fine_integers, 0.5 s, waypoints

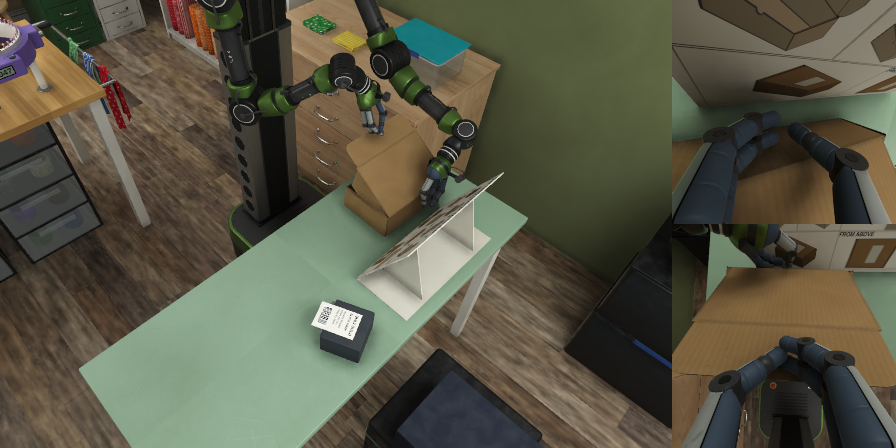R 449 39 235, 43 5 -90, 12 -99 1, 0, tips 0 -5 145, 12 4 146, -12 3 146. L 665 55 69, 11 -43 -90, -7 -90 43, 8, tips 0 13 145, 12 -12 147, -12 -12 147. Base. Camera 1198 -904 1204, -45 46 -77, 70 72 2
44932,3882,23525,-30364,-1839,-6996,0,0,-507,14463,1152,392,14612,-1151,312,14627,66457,5498,6868,26924,-605,1668,787,0,1286,14527,1151,-1226,14714,-1152,-1196,14667,0,0,0

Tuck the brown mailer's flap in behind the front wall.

43318,3958,20402,-30355,-1842,-6994,0,0,-416,14432,1152,294,14514,-1152,141,14564,66460,5481,6871,26956,-389,1738,733,0,1354,14577,1152,-1304,14658,-1151,-1184,14672,2,-53,0
